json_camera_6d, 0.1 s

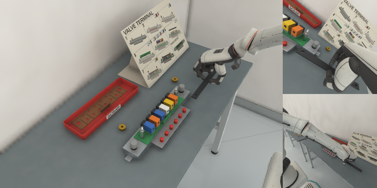R 302 -61 1242, -2 71 71, -82 -41 40, 7, tips 24 44 155, 25 84 156, 9 62 93, -14 58 83, -30 58 75. Base. Camera 1695, -1 -72 -69
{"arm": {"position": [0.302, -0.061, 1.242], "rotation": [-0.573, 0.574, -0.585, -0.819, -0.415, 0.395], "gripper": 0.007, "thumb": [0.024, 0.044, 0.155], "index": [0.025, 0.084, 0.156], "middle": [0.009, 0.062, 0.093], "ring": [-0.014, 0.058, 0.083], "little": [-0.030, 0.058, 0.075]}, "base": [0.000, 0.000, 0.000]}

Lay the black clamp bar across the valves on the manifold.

{"arm": {"position": [0.282, -0.082, 1.200], "rotation": [-0.572, 0.574, -0.586, -0.820, -0.411, 0.398], "gripper": 0.000, "thumb": [0.025, 0.058, 0.149], "index": [0.028, 0.071, 0.149], "middle": [0.009, 0.063, 0.090], "ring": [-0.015, 0.059, 0.081], "little": [-0.030, 0.059, 0.073]}, "base": [0.000, 0.000, 0.000]}
